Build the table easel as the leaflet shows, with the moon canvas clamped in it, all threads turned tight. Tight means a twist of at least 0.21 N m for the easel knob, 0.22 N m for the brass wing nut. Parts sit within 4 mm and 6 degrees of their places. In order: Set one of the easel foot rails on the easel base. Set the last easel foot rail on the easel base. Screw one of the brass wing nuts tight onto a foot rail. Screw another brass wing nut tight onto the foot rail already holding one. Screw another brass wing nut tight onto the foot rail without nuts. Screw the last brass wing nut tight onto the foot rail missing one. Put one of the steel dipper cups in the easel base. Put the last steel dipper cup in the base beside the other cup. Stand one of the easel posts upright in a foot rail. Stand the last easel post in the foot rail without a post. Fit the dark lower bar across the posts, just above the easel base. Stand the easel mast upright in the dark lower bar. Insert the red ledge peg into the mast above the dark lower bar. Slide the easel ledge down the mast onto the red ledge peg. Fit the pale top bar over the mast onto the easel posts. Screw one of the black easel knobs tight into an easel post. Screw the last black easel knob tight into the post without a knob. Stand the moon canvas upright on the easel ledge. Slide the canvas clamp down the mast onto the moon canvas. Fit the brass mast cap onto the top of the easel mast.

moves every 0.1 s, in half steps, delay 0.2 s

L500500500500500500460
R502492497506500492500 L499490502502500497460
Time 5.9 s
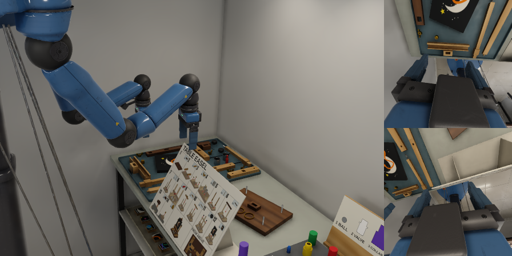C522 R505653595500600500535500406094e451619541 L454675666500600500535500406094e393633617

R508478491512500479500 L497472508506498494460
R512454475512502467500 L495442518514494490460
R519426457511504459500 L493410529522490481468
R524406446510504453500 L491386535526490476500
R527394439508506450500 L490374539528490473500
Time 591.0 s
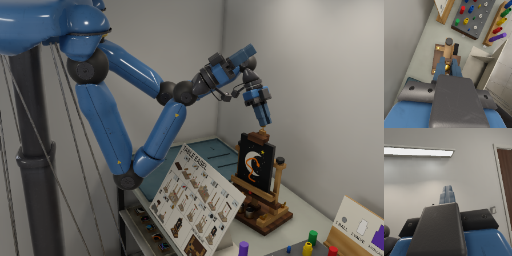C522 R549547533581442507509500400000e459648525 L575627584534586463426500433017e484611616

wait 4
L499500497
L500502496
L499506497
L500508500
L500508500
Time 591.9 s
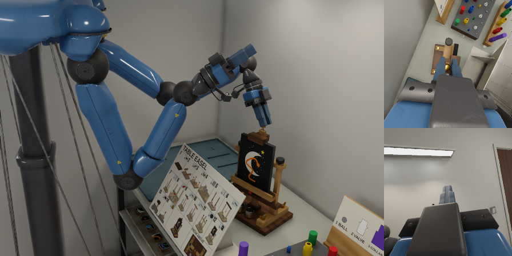C522 R549547533581442507509500400000e459648525 L575627584534587463426500432017e484611616

L500508500
L500508500
L500508500
L498508499
L497508501
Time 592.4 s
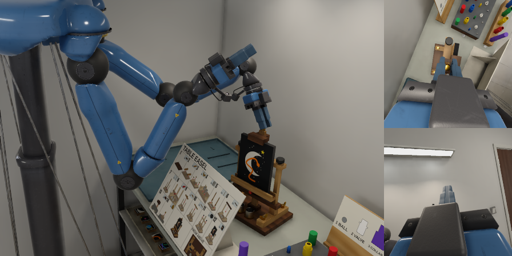C522 R549547533581442507509500400000e459648525 L575630584534587463426500432017e484612616

hold
L500508500499500502500
hold
hold
L502500501500500500500
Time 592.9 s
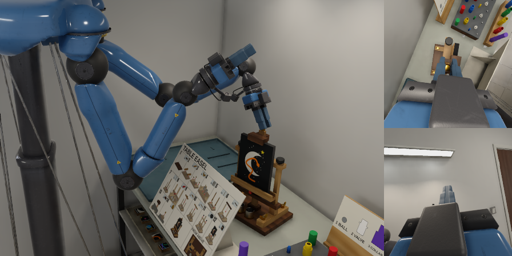C522 R549547533581441507509500400000e459648525 L575630584534586463426500433017e483613616

hold
hold
hold
hold
hold
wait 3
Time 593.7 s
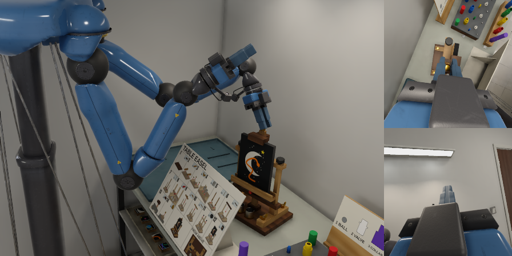C522 R549547533581442507509500400000e459648525 L575630584534586463426500433016e483613617

L500500500500500500510
hold
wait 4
L498496499
L497494501
L497488501
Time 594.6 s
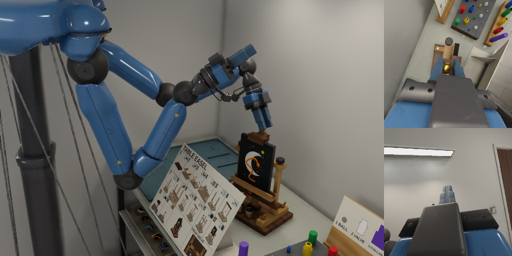C522 R549547533581442507509500400000e459648525 L575630584534586463426500433026e483613617

L500476500
L500472500
L500482500
L499494502
hold
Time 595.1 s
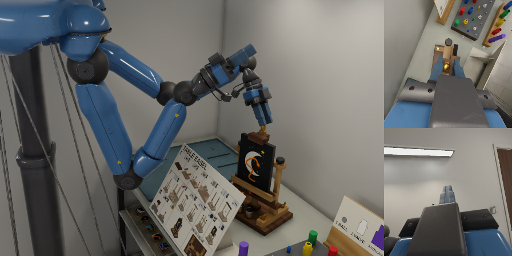C522 R549547533581442507509500400000e459648525 L575625584534586463426500432026e484611616

L500498500
hold
hold
L498500499502500501474
hold
hold
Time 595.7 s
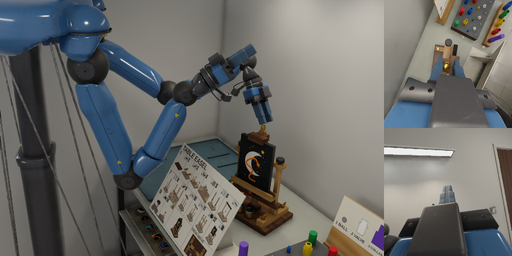C522 R549547533581442507509500400000e459648525 L575625584534586463426500433026e485611616

hold
hold
hold
L500502500
L500508500
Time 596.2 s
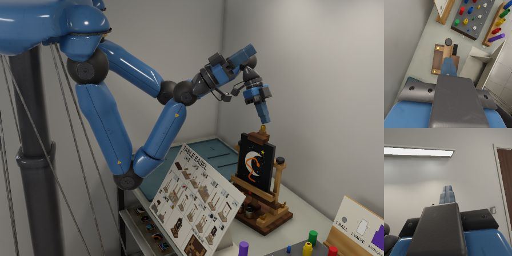C522 R549547533581442507509500400000e459648525 L575625584534587463426500433000e485610616

L498512499
L497512501
L497514501
L500518500
L500520500
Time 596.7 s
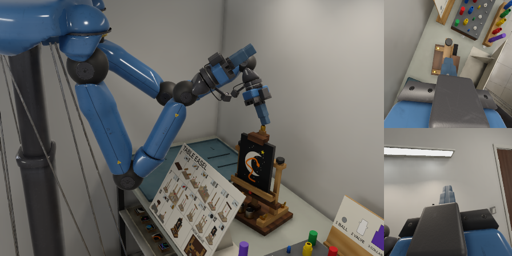C522 R549547533581441507509500400000e459648525 L575626584535586463426501433000e484611616

hold
L502520501
L502520501
hold
hold
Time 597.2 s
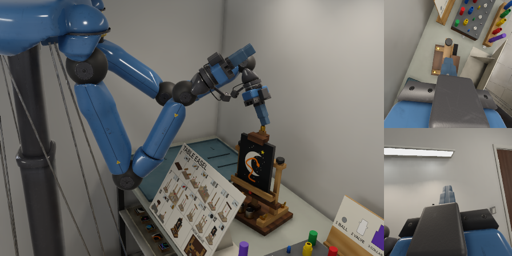C522 R549547533581441507509500400000e459648525 L575626584535586463426501433000e484612616

L500524500
L500530500
L500536500
L502542501
L502550501
L502554501
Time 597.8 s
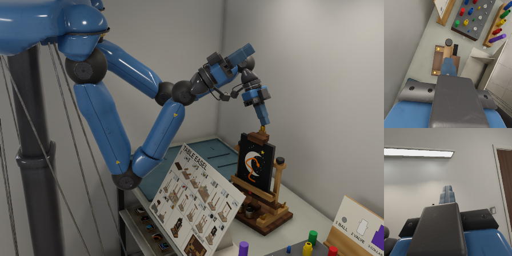C522 R548546533581441507509500400000e459648525 L575626584536585463426502433000e484612616

L502556501
hold
hold
L504560502
L502562501
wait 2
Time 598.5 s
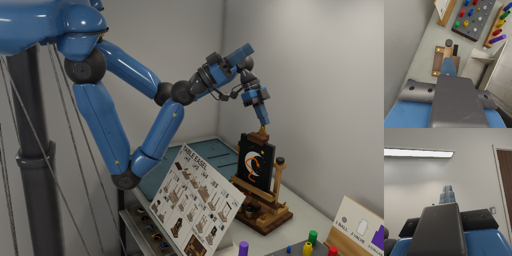C522 R547546533581441507509500400000e458648525 L575626584538585462426503433000e483613617

L504564502
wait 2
L504554502
L504544502
L504526502
L502510501
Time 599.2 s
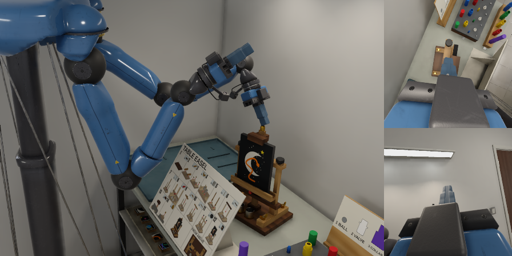C522 R547546533581441507508500400000e459648525 L575626584537585462426502433000e483613617

L503498499
L500490500
L498490499
hold
hold
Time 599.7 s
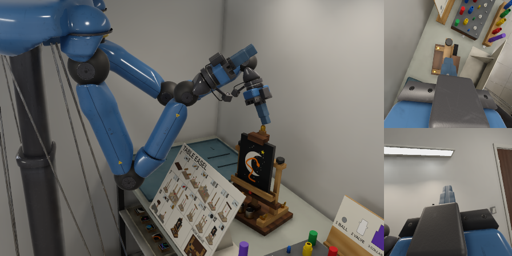C522 R550547533581442507509500400000e459648525 L575625584534587463426500432000e485611616

hold
L500500500500500500528
hold
hold
hold
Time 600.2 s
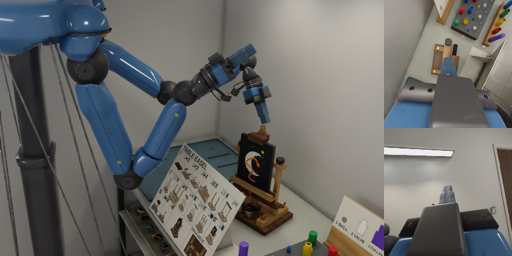C522 R549547533581442507509500400000e459648525 L575625584534587463426500433000e485611616

hold
hold
hold
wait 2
L500504500
L500508500
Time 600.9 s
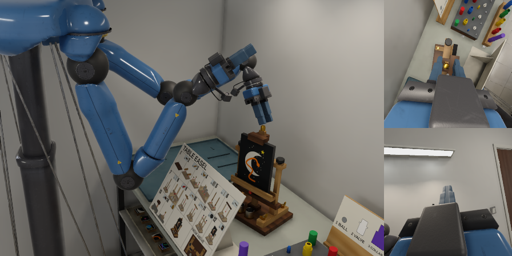C522 R549547533581442507509500400000e459648525 L575625584534587463426500433028e485611616

L500514500
L500522500
L500522500
L500514500
L500506500
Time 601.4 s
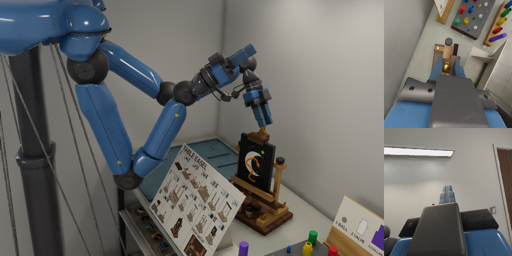C522 R549547533581442507509500400000e459648525 L575627584534587463426500433028e484612616

hold
L498500499
hold
L500500500500500500472
hold
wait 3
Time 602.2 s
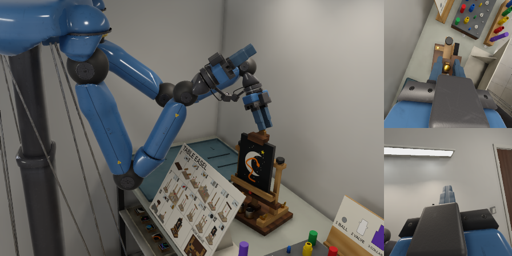C522 R549547533581442507509500400000e459648525 L575630584534587463426500433028e483613616

hold
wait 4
L498496499
L498494499
hold
hold
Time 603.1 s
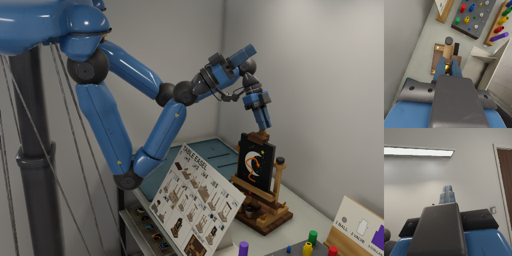C522 R549547533581442507509500400000e459648525 L575630584534587463426500433017e483613616

hold
L500496500
L500498500
L497500501
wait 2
R498500499500500500540 L500500500500498500533
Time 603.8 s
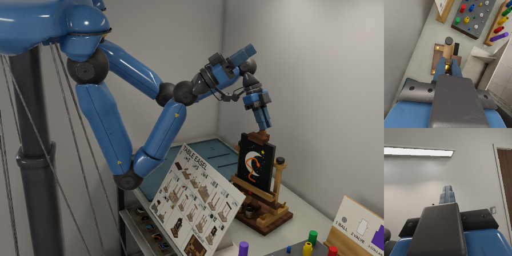C522 R549547533581442507509500400000e459648525 L575630584534587463426500433017e483613616

R498500499500500500540
R500498500500500500540
R500498500500500500540
R500500500500500500540
R500500500500500500540
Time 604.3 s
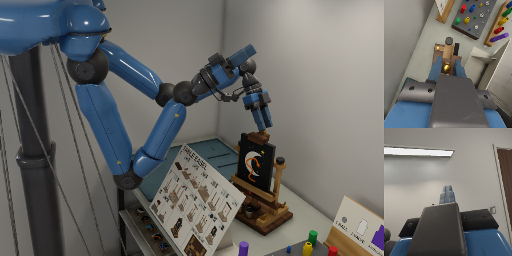C522 R549547533581442507509500400000e459648525 L575630584534587463427500432032e483613616

R500500500500500500528
hold
hold
hold
L498498499
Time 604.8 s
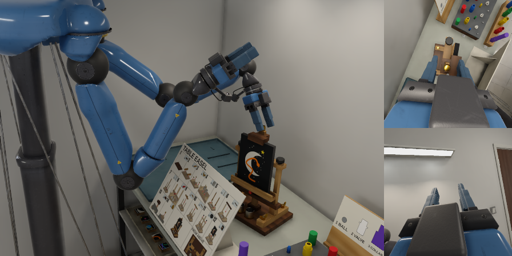C522 R549547533581442507509500400050e459648525 L575630584534587463427500432050e483613616

L497490503
L493480506
R497498501 L487468509
L477462511499502497500
L457468513499502493500
L433480515498500490500
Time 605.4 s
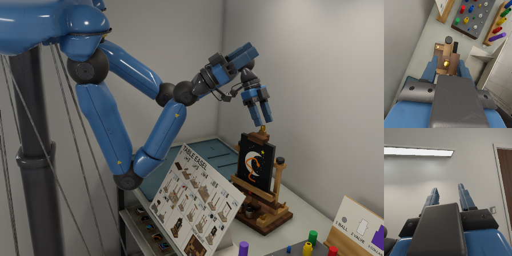C522 R549547533581442507509500400050e459648525 L573625585535586463427501432050e483613617

L409484520498500486500
L394482524498500481500
L394482524497500483500
L405484520498500486500
L432490513500500491500
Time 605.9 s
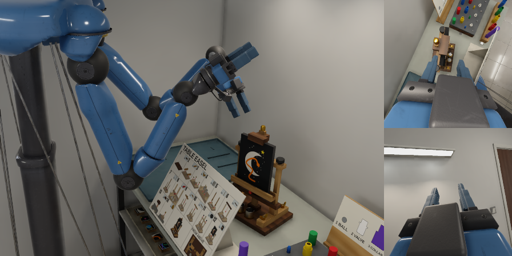C522 R549547533581442507509500400050e459648525 L554620590544581462427508432050e471628620

L461496508500500496500
L483498503
L496500500500500500500
hold
hold
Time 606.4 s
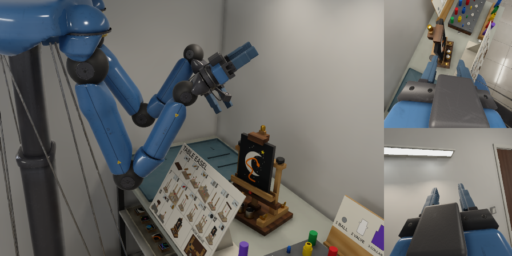C522 R549547533581442507509500400050e459648525 L538617593551577461428513432050e460636622

hold
hold
hold
hold
hold
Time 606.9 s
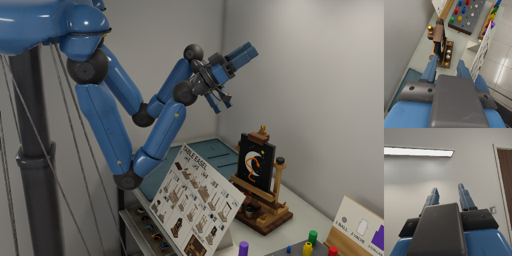C522 R549547533581442507509500400050e459648525 L538617593551577461428513432050e460636622

hold
hold
hold
hold
hold
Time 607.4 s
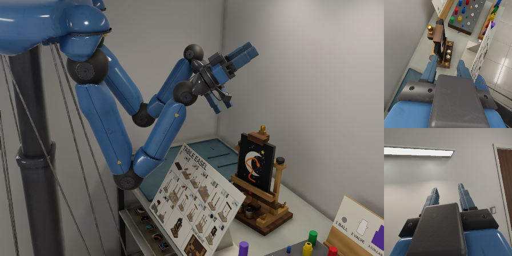C522 R549547533581442507509500400050e459648525 L538617593551577461428513432050e460636622

done
